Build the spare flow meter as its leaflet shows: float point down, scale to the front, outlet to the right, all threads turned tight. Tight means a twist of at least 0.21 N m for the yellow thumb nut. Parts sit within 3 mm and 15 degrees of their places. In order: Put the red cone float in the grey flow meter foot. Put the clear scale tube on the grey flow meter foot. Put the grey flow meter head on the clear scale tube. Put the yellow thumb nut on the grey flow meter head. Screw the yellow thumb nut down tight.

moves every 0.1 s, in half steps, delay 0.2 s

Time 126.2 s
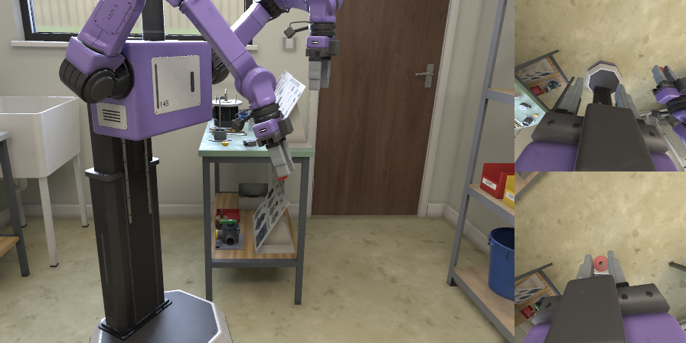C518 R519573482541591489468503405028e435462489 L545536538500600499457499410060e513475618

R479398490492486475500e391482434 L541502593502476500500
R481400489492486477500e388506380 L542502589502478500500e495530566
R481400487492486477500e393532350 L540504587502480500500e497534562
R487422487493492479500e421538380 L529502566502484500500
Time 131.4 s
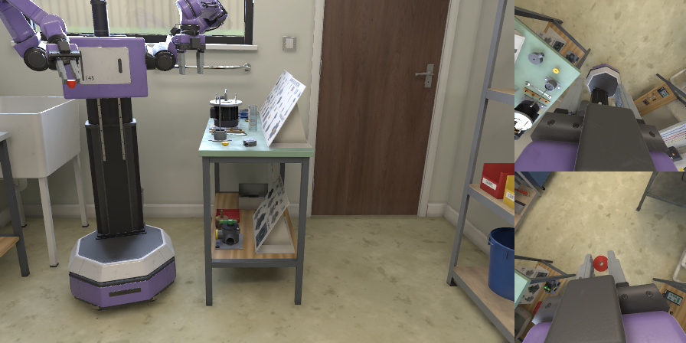C518 R351541593541575449422500437028e261462654 L443537628500600500420500441060e455482712

L501498508 B500499535
B500499542
R504500500 B500499550
B500499557
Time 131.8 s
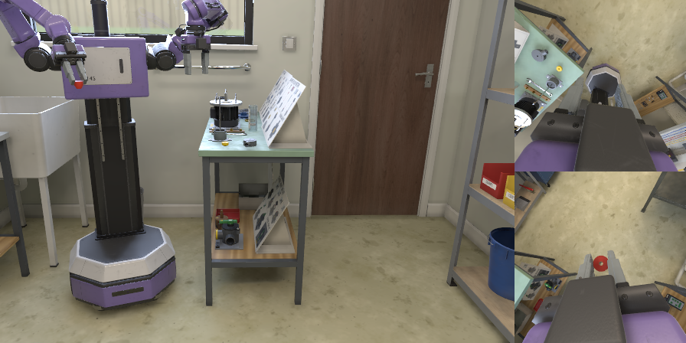C518 R360541595545575452427500432028e267462647 L449537637500600500424500435060e455482722

B500499564
B500499569
L502498504 B500499575
B500499580
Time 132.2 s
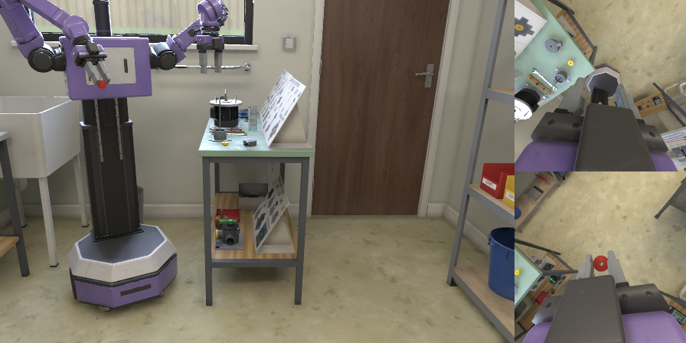C518 R380541600552575460439500421028e280462637 L460537656500600500436500424060e453482743

R502500500 B500499584
B500499586
L498500502 B500499589
B501499591
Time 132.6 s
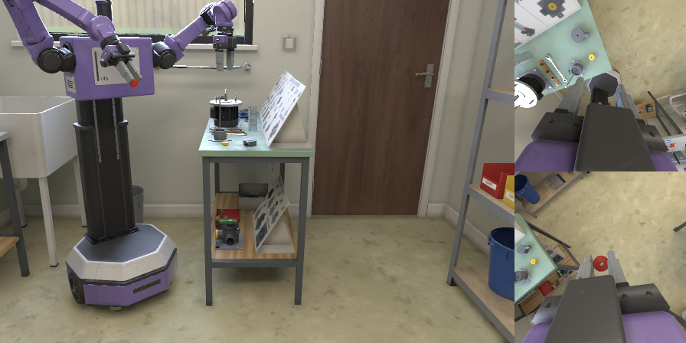C518 R407541615560575474460500408028e299462627 L472537690500600500457500410060e443482769

B501499592
B501499592
B500499591
B500499589
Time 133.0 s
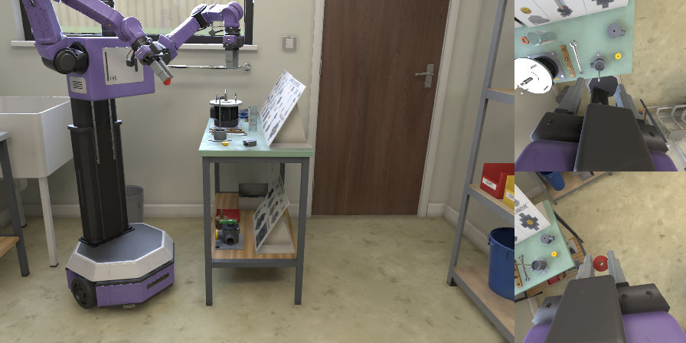C518 R431541637565575490485500401028e323462621 L474537725500600500481500402060e427482795

B500499586
B501499583
B501499579
B501499575
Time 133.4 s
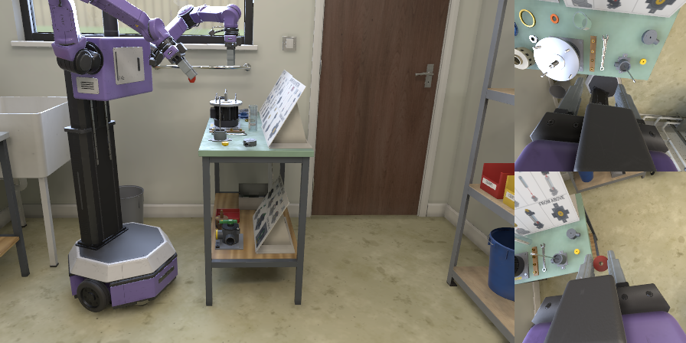C518 R445541659565575504506500400028e346462621 L468537755500600500502500400060e405482815

B501499570
B501499563
R498500498 L500498498 B500499557
B500499549
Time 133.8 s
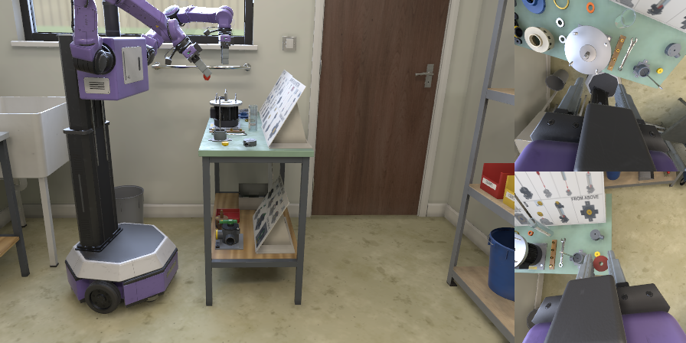C518 R454541683563575517526500403028e364462625 L458537781500600500522500402060e385482827

B501499542
L500500498 B501499533
R500500498 B501499526
R500500498 B500499518
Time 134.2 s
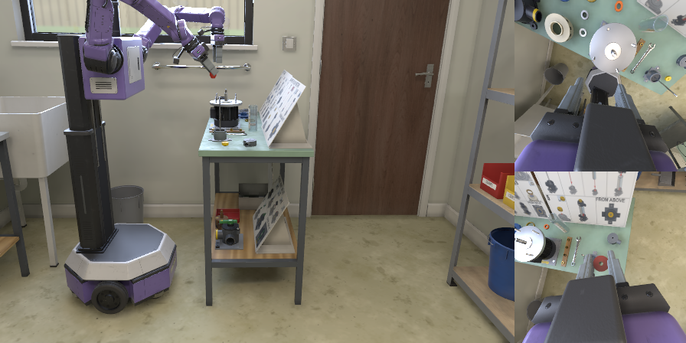C518 R457541699561575525538500408028e375462629 L448537797500600500535500406060e371482832

R498498496 L500500498
hold
hold
hold
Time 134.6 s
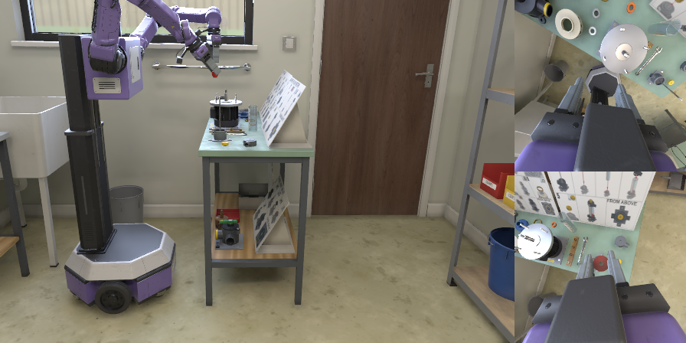C518 R458541704559575528543500409028e378462630 L445537802500600500539500408060e367482833

hold
R500500502 L500500500
hold
hold
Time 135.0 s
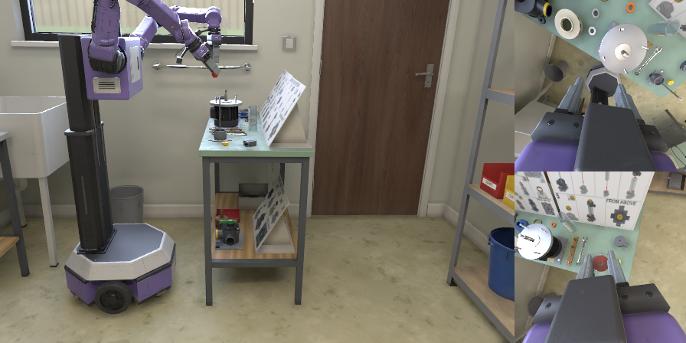C518 R458541703559575528542500409028e378462630 L445537801500600500539500408060e368482833

hold
Re507506492 B500500500
Re524522470
Re542542445
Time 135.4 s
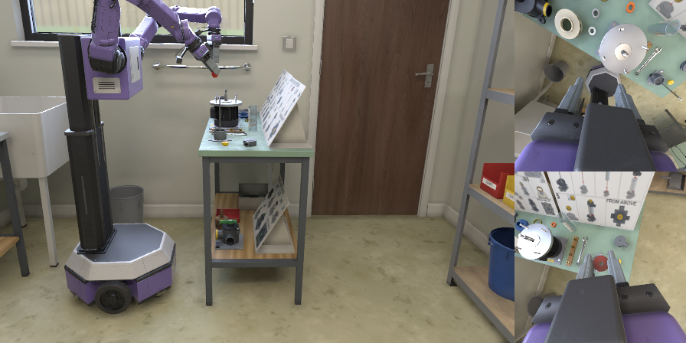C518 R458541703559575528542500409028e378462630 L445537801500600500539500408060e368482833

R500500500e555560434
Re557570434
Re557574440
Re554576448
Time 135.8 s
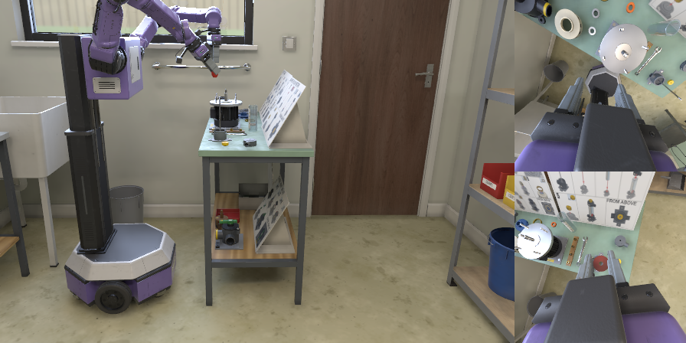C518 R458541704559576528542500409028e386471620 L445537801500600500539500408060e368482833

Re547572457
hold
hold
hold
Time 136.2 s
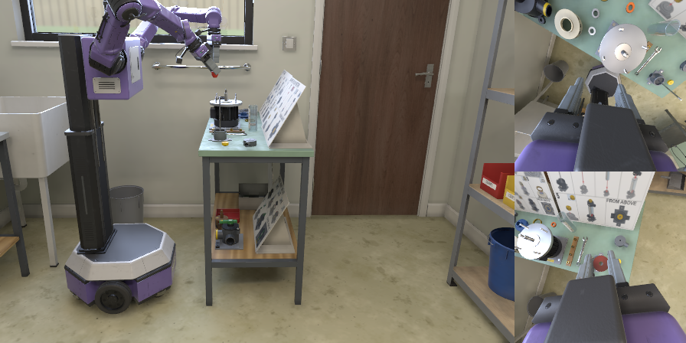C518 R458541703559576528542500409028e394483612 L445537801500600500539500408060e368482833

hold
R508530529500492500500e529504520
R516562555500484500500e553508542
R519588572498480502500e572516557
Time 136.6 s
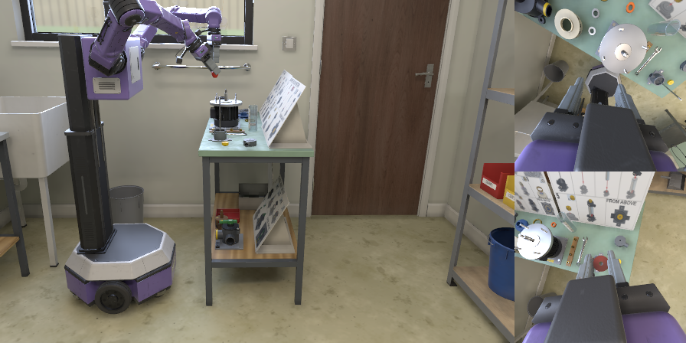C518 R458541704559575528542500409028e395484612 L445537801500600500539500408060e368482833

R517588567500482502500
R511576545500488500500
R504560522
R500536506
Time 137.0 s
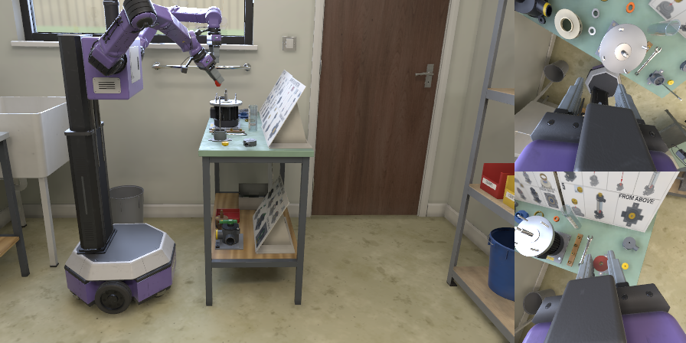C518 R461555715555576533551500414028e407486622 L446537801500600500539500408060e368482833

R498518500
hold
hold
hold
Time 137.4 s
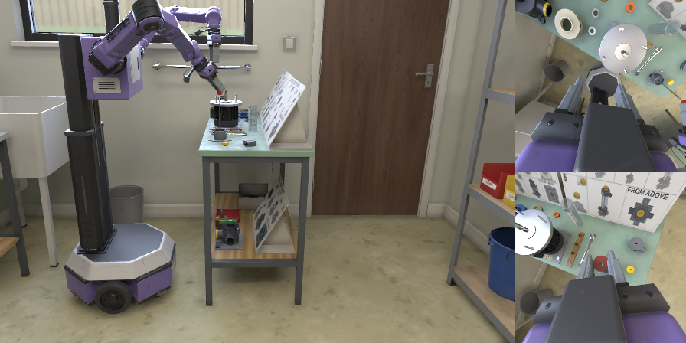C518 R462561716556576534553500415028e409488623 L445537801500600500539500408060e368482833

R500504500
R500508500
R500514500
R500514500
